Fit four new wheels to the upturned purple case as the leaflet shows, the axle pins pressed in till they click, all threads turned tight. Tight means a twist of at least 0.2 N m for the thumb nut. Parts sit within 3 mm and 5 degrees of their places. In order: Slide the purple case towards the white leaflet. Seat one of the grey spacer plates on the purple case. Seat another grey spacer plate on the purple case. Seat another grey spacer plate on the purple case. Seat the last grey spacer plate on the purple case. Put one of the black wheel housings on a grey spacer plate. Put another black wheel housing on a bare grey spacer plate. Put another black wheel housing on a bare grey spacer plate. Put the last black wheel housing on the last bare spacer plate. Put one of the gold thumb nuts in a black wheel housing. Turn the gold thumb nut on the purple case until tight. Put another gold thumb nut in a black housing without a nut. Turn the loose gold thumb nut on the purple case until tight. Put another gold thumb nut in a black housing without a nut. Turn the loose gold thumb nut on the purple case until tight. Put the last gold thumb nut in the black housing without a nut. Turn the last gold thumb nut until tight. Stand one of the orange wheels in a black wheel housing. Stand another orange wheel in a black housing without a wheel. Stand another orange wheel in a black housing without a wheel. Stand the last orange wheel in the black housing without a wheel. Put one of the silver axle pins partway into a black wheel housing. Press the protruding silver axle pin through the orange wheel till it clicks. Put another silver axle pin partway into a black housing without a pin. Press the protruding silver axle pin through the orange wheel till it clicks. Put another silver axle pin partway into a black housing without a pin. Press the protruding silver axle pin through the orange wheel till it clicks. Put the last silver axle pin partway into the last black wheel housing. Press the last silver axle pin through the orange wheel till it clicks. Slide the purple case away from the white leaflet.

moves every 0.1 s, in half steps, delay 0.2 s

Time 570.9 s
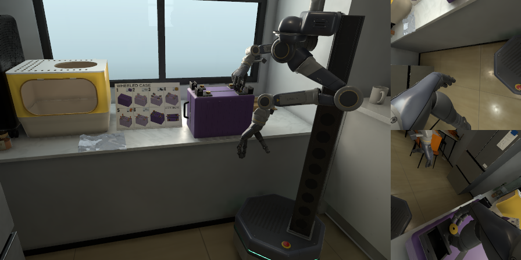C524 R572604639500600501448501414028t515525624i524569625m506568625r490540562l479539556e656547690 L572642512525586455579456458096t515512623i521394624m504394625r487393622l472396602e643568483

R500500500498404499500r500500502e411500499
R500500500500404500500r500500502
R499500497502406501500t500499501r500500502l501500502e407488490
R499498497502410501500r500500502
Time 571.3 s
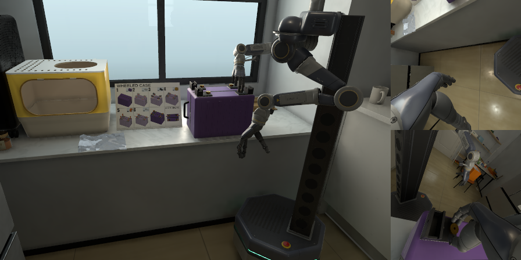C524 R572605639499600500518500402028t515525624i524569626m506568625r490540564l478539557e638548690 L572642512525586455579456458096t515512623i521394624m504394625r487393622l472396602e643568483

R501498498500428500500e428484484
R501500498500450500500l500500501
R502500501500474500500
hold
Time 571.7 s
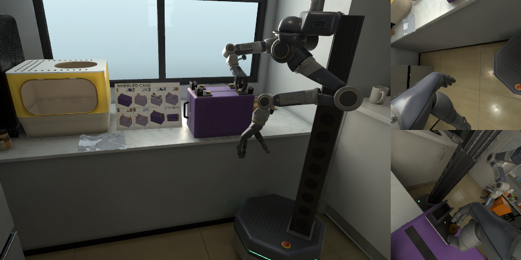C524 R572604639499600499559500419029t515524625i524569626m506568625r490540566l479539559e623546687 L572642512525586456579456458096t515512623i521394624m504394625r487393622l472396602e643568483

hold
hold
R501500498503502499500t500506500i500494500m500496501
R501502498502506501500
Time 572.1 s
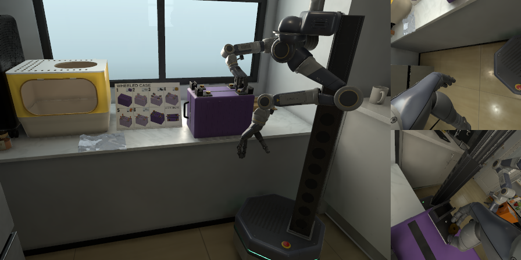C524 R572604639499600499562500422029t515524625i524569626m506568625r490540566l479539559e622546686 L572642512525586455579456458096t515512623i521394624m504394625r487393622l472396602e643568483

R501502498500514500500m500496500
R503502499500526500500t501506498i499497499m500498499
R503502499500544500500t502514496i498494498m500495497r500500497l500500498e542508512
R503500499500560500500t502515495i498493497m500494497l501500497
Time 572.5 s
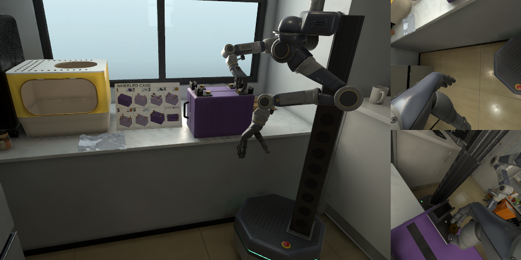C524 R572605639499600500553500415022t514528625i524564626m506565626r490540566l479539559e625547687 L572642512525586456579456458096t515512623i521394624m504394625r487393622l472396602e643568483

R503500499500568500500t502516495i499492497r500500497e567508513
R504500498499572502500t503518494i499491497m499492497r500500497l501501497
R504498498499572502500t503520493i498489497m499491496r500500497e573504507
R502498497500572500500t504521493r500500497l500500498
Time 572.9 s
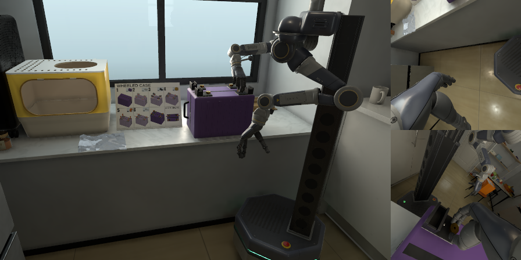C524 R572605639499600500507500400019t514530624i524564625m506565625r490540562l479539556e639548690 L572642512525586455579456458096t515512623i521394624m504394625r487393622l472396602e643567483

R502500497500572500500r500500497l500500498
R502500497500572500500m500491497l500500498e564496499
R502498497500572500500
R502498497500572500500t503520493r500501498l500501498
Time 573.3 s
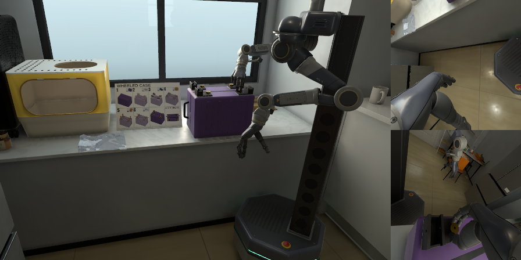C524 R572605639500600501454501411019t515530624i524564625m506564624r490540559l479540553e653548690 L572642512525586455579456458096t515512623i521394624m504394625r487393622l472396602e643568483

R502500497500570500500
R504500498500568500500
R504500498500566500500t502519494i499490497m500492497r500501499l500501499
R502500497500564500500
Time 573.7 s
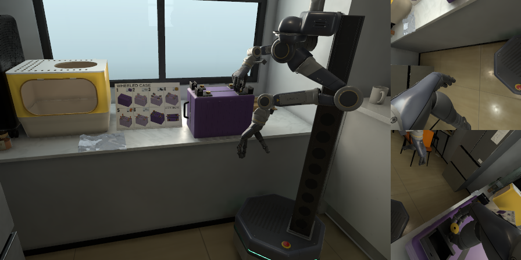C524 R572605639500600500415501447019t515531624i524564625m506565625r490541557l478541551e662545690 L572642512525586455579456458096t515512623i521394624m504394625r487393622l472396602e643568483

R502500497501566498500
R502500497501572498500t503517495i498491497m500492497r499502499
R501500498503574499500
R501500498503574499500t504516495
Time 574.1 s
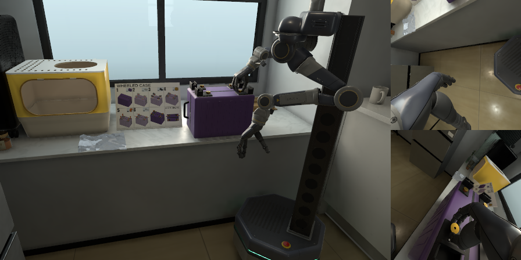C524 R572605638501600500400501494019t513531624i524564625m506565625r490542556l478542551e662555687 L572642512525586455579456458096t515512623i521394624m504394625r487393622l472396602e643568483

R501500498501574498500m500492497
R501500498501570498500
R501500498501556498500e435542476
R501500498501538498500
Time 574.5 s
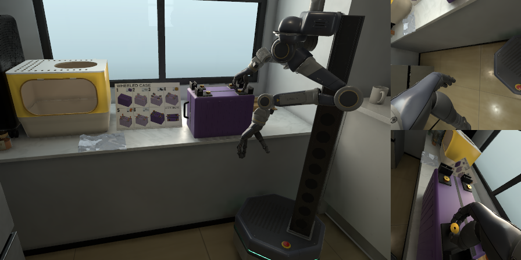C524 R572605638500600499411500546019t514530624i524564625m506565625r490543556l478542551e650571681 L572642512525586455579456458096t515512623i521394624m504394625r487393622l472396602e643568483

R503500499503520499500
R503500499
R503500499501502498500
hold
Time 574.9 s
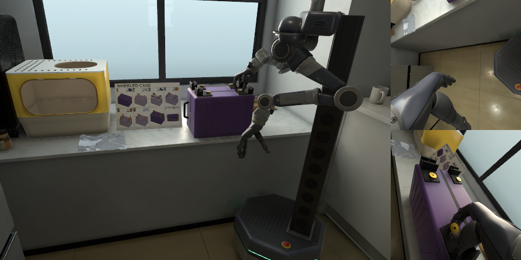C524 R572605638500600500421500561019t515530624i524564625m506565625r490543556l478542551e644574678 L572642512525586455579456458096t515512623i521394624m504394625r487393622l472396602e643568483

Rt502513496i499492498m500494498
R501500498501498498500t500505499i500497499m500498499
R501498498501496498500t500499500i500501500m500501500
R501496498500490500500t500498500i500502500m500502500
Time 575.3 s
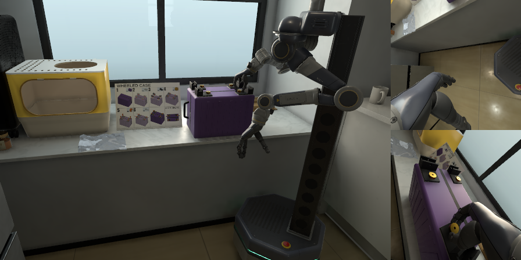C524 R572605638500600500421500561020t515530624i524564625m506565625r490543556l478542551e644574678 L572642512525586456579456458096t515512623i521394624m504394625r487393622l472396602e643568483

R501496498500478500500t500497500i500503500m500503500
R501494498500452500500
R500492500500428500500t500498500
R502492501500416500500r500499502l500499501e575420534
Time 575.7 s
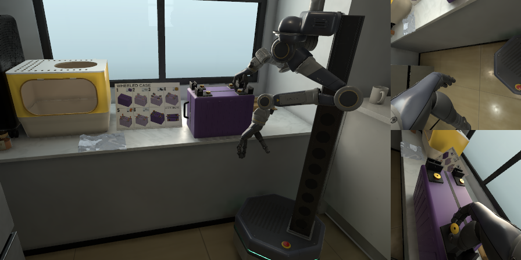C524 R572604638501600500410501544026t514527624i524567625m506568625r490543556l478542551e649570681 L572642512525586456579456458096t515512623i521394624m504394625r487393622l472396602e643568483

R503494499500412500500t500499500i499501500r500498506l501498505
R503496499497414501500r500499505l500499504
R500498500497418501500t501499500r500499503l500499503
R499498502499422502500r500498503l501498503
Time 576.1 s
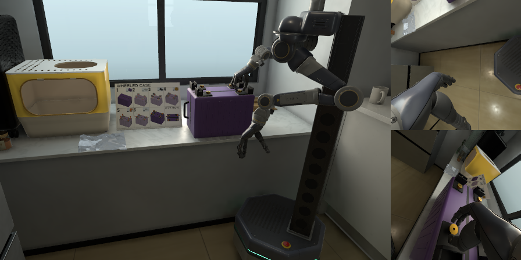C524 R572604638501600501402502482028t514526624i524569625m506569625r490541561l478540555e661552688 L572642512525586455579456458096t515512623i521394624m504394625r487393622l472396602e643568483

R499500502499424502500r500498504l501498503e488472509
R501504503499420502500
R502504501497414501500r500500502l500500501
R503504499500408500500r500501501l500501501
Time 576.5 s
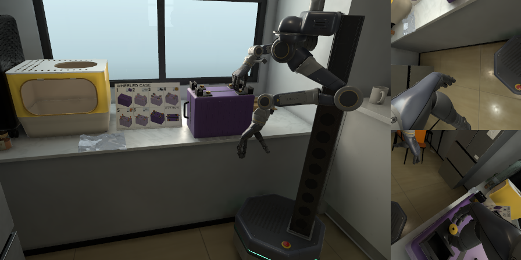C524 R572604639500600501428501431029t515525624i523569625m506569625r490539564l479538558e659545690 L572642512525586456579456458096t515512623i521394624m504394625r487393622l472396602e643568483

R501502498500406500500r500501501e422512501
R501500498500404500500l501501501
R501500498500404500500e403492494
R501500498500404500500
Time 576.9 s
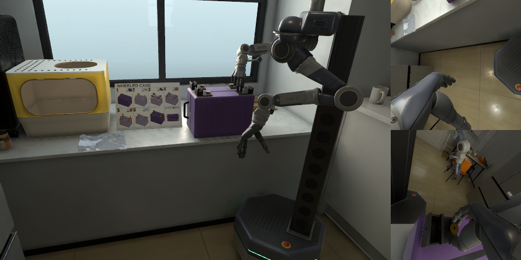C524 R572605639499600500490500401029t515525624i523569625m506569625r490540566l478539559e643548690 L572642512525586455579456458096t515512623i521394624m504394625r487393622l472396602e643568483

R500498500500408500500e409486484
R500498500500428500500
R501500498503450499500
R501500498502474501500
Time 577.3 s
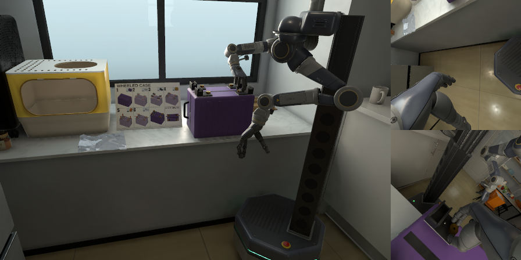C524 R572604639499600499552500415029t515525624i523569625m506569625r490540566l479539559e625546687 L572642512525586456579456458096t515512623i521394624m504394625r487393622l472396602e643568483

hold
hold
Rt500503500i500496500m500497500
R503502499501504498500t500504500i500495500m500496500
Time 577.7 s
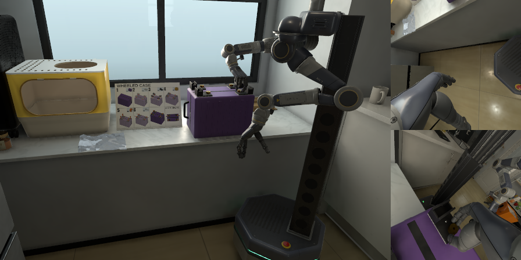C524 R572604639499600500562500421029t515525624i523569625m506569625r490540566l479539559e622545686 L572642512525586456579456458096t515512623i521394624m504394625r487393622l472396602e643568483

R501502498501514498500t500504500i500495500m500496500e511498505
R501502498500528500500t500499500i501500500m500501500
R503500499500546500500t500507498i500497499m500497499r500500499l500500499
R503500499500560500500t501516495i499493497m500493497r500500497l500500497e559508515
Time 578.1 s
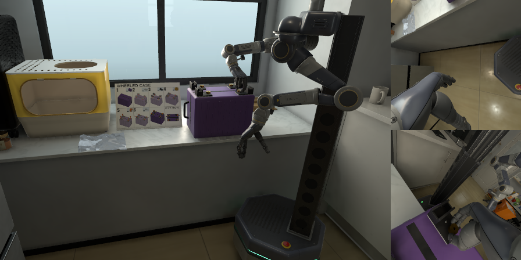C524 R572605639500600500553500415023t515528624i524565626m506566625r490540566l479539559e624546687 L572642512525586456579456458096t515512623i521394624m504394625r487393622l472396602e643568483

R503500499501568503500t502522493i498490497m500490496
R503498499501572503500t503520494r500500497l501500497
R504498498500574500500i498490497r500500497l501501498e576508507
R504498498500574500500l501501498e571498504
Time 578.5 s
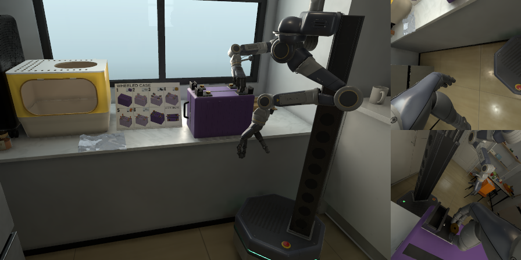C524 R572605639499600501506501400019t514530623i524564625m506564624r490540563l479539556e639548690 L572642512525586456579456458096t515512623i521394624m504394625r487393622l472396602e643568483

R502498497500572500500t503517494r500500497l500500498
R501500498499572502500t504519494l500500498e561488500
R503500499499572502500r500501497l500500498
R504498498500570500500t503513496i499493498m500494498l500501498
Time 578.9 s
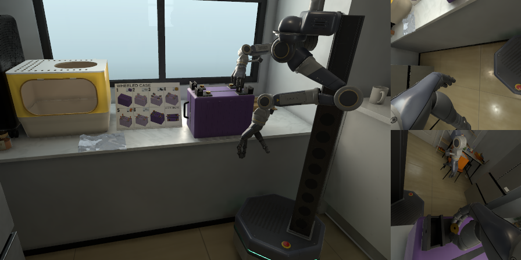C524 R572605639500600501453501412019t515530624i523564625m506564624r490540559l479540553e653547690 L572642512525586455579456458096t515512623i521394624m504394625r487393622l472396602e643568483

R502500497500566500500t502515496i499492498m500493498r500501498
R504500498500564500500t503517494i499490497m500492497r500501498l500501499
R504500498501564498500t503520494m499491497l500501499
R502500497501564498500m499490496r500501499
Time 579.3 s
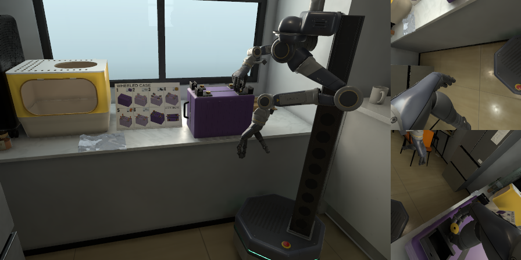C524 R572605639500600501416500446019t514530624i524564625m506565625r490541557l478541551e661543690 L572642512525586455579456458096t515512623i521394624m504394625r487393622l472396602e643568483

R502500497500568500500i498489497r499502499
R502500497500572500500
R501500498501574498500
R501500498501574498500t504517494i498490496m500491496
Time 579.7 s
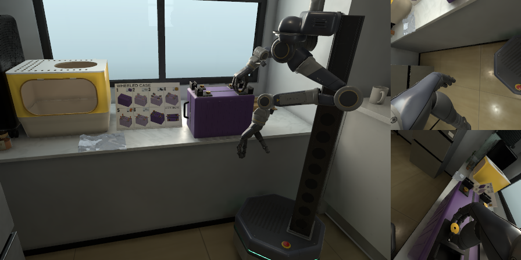C524 R572605639500600500400500494018t514531624i524564625m506565625r490543556l478542551e662553688 L572642512525586455579456458096t515512623i521394624m504394625r487393622l472396602e643568483

R501500498503574499500
R501500498503570499500t503515495i498491497m500492497
R501500498501556498500t503518494i498490497m500492497
R501500498501540498500t503519494m500491497
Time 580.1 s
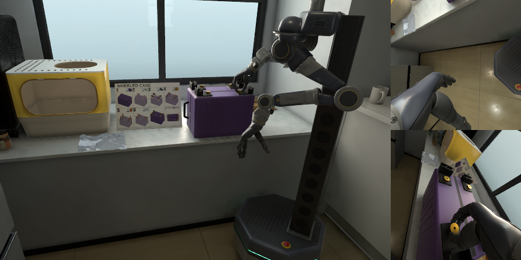C524 R572605638500600500411500546019t515530624i524564625m506564624r489543556l478542551e650569682 L572642512525586455579456458096t515512623i521394624m504394625r487393622l472396602e643568483

R503500499501522498500i498489497
hold
Rt502516495i499491497m500492497
Rt501512497i499493498m500494498
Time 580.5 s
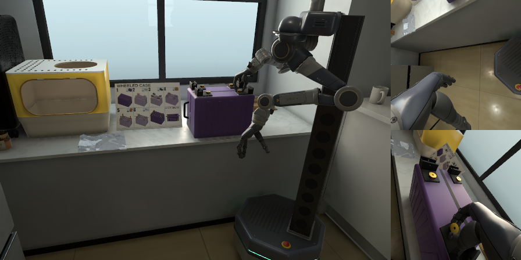C524 R572605638500600499421500562019t515530624i524564625m506564625r489543556l478542551e644574679 L572642512525586455579456458096t515512623i521394624m504394625r487393622l472396602e643568483

Rt501509498i499495499m500496499
Rt500503499i499498499m500499499
R501498498501496498500t500499500i500501500m500501500
R501498498500488500500t500498500i500502500m500502500e506484509
R501496498500478500500t500497500i500503500m500503500
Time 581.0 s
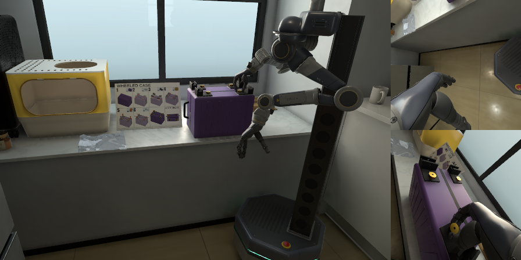C524 R572605638501600500421501561021t515530624i524565625m506565625r489543556l478542551e644574679 L572642512525586456579456458096t515512623i521394624m504394625r487393622l472396602e643568483

R501492498500452500500
R500490500500428500500
R503492499500416500500t500499500r500499502l500499501e576420533
R503496499499412502500t500499500r501496503l501497503e564408530
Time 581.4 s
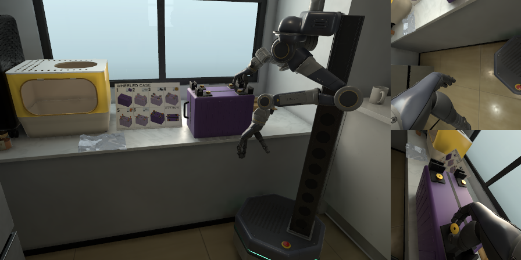C524 R572604638501600500407501538027t515526624i524568625m506568625r489543556l478542551e653565684 L572642512525586456579456458096t515512623i521394624m504394625r487393622l472396602e643568483

R502498501499414502500r500499505l501498505
R500498500499418502500m501500500r500499504
R499498502499424502500t500499500r500501505l500500502e499438513
R499498502499426502500i500501500l500501503
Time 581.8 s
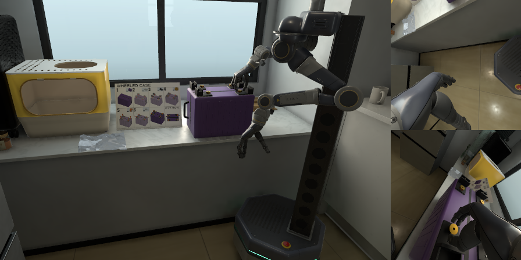C524 R572604638501600501403502475028t515526624i524568625m506568625r490541560l479539555e661546690 L572642512525586456579456458096t515512623i521394624m504394625r487393622l472396602e643568483

R502502501497424501500r500500503
R502504501498418499500m500501500r500500502l500500502
R501504498500412500500l500500501
R501502498499408502500r500499501
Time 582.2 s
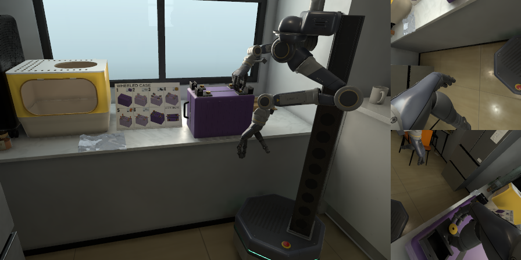C524 R572604639500600501432501427029t515525624i524569625m507568625r490541564l478540558e656544691 L572642512525586456579456458096t515512623i521394624m504394625r487393622l472396602e643568483

R501500498499406502500r500499501l501500501e417508498
R501498498500404500500
R500498500501404498500e403492490
R499500497500406500500l500499501
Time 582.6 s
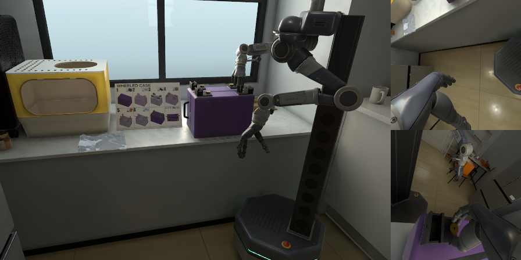C524 R572604639499600500495500400029t515525624i524569625m507569625r490540566l479540559e639547690 L572642512525586455579456458096t515512623i521394624m504394625r487393622l472396602e643568483

R499500497500422500500e423486483
R501500498502444501500
R502498501502470501500
hold
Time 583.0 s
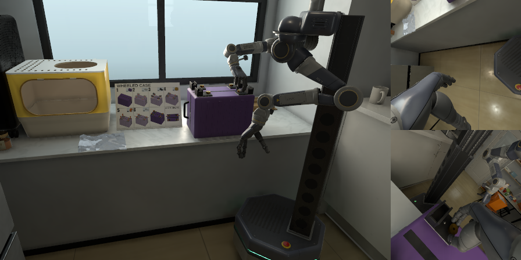C524 R572604639499600499555500416029t515525624i524569625m507569625r490540566l479539560e623544687 L572642512525586456579456458096t515512623i521394624m504394625r487393622l472396602e643568483

hold
R503502499t500501500i500498500m500498500
R501504498500504500500t500504500i500495500m500496500
R501504498500514500500m500496500
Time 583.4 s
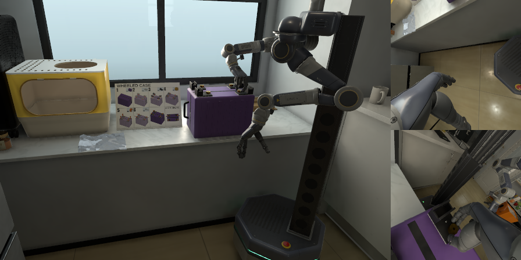C524 R572604639499600500562500421029t515525624i524569625m507569625r490540566l479539560e622544687 L572642512525586456579456458096t515512623i521394624m504394625r487393622l472396602e643568483

R503502499500528500500t500503500i500496500m500496500
R503500499500544500500t500499500i500499500m499500500e538502511
R503500499500560500500t501508498i499497499m500497499r500500499l500500499
R503500499500570500500t502517495i499493498m500493497r500500497l501500497
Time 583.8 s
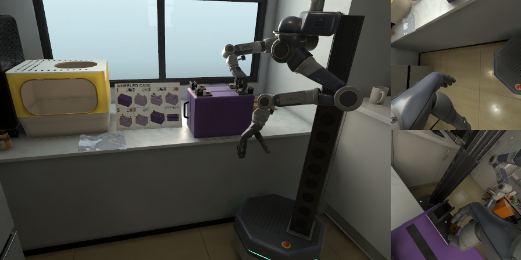C524 R572605639499600500549500413022t515527624i524564625m507565625r490540566l479539560e627545688 L572642512525586456579456458096t515512623i521394624m504394625r487393622l472396602e643568483

R503498499500572500500t503521493i498490497m500490496e575508511
R503498499500572500500r500500497l501501497
R502498497500574500500t503520494i498489497m499489496r500500497l501501497e574498506
R502498497502574501500t503519494r500500497
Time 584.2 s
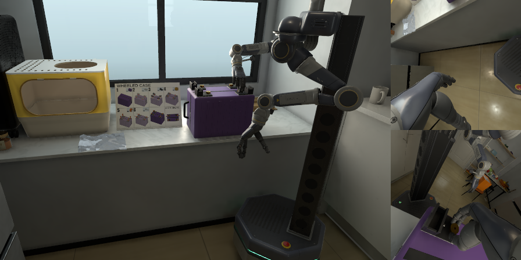C524 R572605639500600500499500400019t514530623i524564625m506565625r490540563l479539557e642547690 L572642512525586455579456458096t515512623i521394624m504394625r487393622l472396602e643568483

R503498499502572501500r500500497l500500498
R503498499499572502500r500500497l500500498e558484498
R503500499500570500500t502518494m500491496l500500498
R503500499500566500500t502517495i499490497m500491497r500501498l500501498
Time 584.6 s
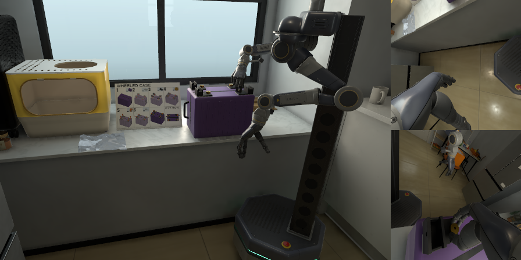C524 R572605639500600501447501415019t515530624i524563625m506564625r490540560l479540554e656545690 L572642512525586456579456458096t515512623i521394624m504394625r487393622l472396602e643568483

R503500499500564500500t502516495i499491497
R503500499500564500500l500501499
R504500498501564498500t502515496m500492497r499501499l500501499
R504500498501568498500t502514496
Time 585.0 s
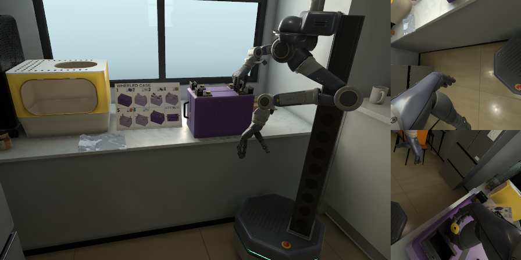C524 R572605639500600500413500451019t514530624i524563625m506565625r490541557l479541552e662542690 L572642512525586456579456458096t515512623i521394624m504394625r487393622l472396602e643568483

R501500498501572498500t503514496i498492497r500501499
R501500498503574499500r500502499
R503500499502574501500
R503500499500574500500
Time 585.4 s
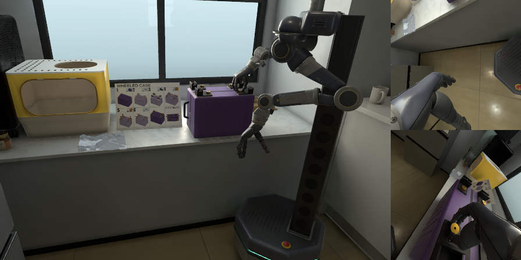C524 R572605638501600500400501507019t514530624i524563625m506565625r490542556l478542551e659557687 L572642512525586455579456458096t515512623i521394624m504394625r487393622l472396602e643568483

R503500499501572498500t503516495i498490497m500490496e424562474
R503500499502556497500t503517495
R503500499502538497500
R503500499501522498500t502518494
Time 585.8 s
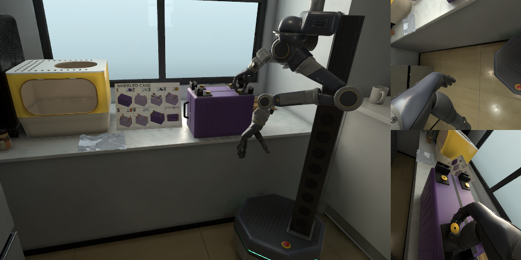C524 R572605638500600499416500554019t515530624i524564625m506565625r490543556l478542551e647570681 L572642512525586456579456458096t515512623i521394624m504394625r487393622l472396602e643568483

hold
hold
hold
hold
